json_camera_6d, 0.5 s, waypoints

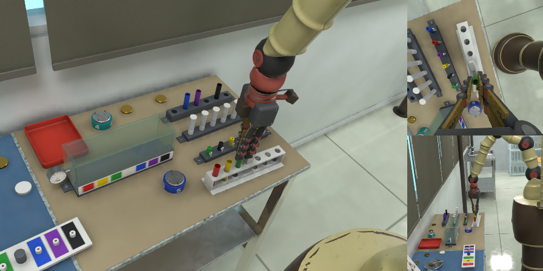R 99 35 966, -16 70 69, 33 70 -63, 13. Camera 782, 16 -71 -69
{"arm": {"position": [0.099, 0.035, 0.966], "rotation": [0.930, -0.132, 0.342, 0.332, 0.700, -0.633], "gripper": 0.013}}

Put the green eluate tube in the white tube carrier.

{"arm": {"position": [0.094, 0.056, 0.987], "rotation": [0.930, -0.132, 0.342, 0.332, 0.701, -0.631], "gripper": 0.009}}
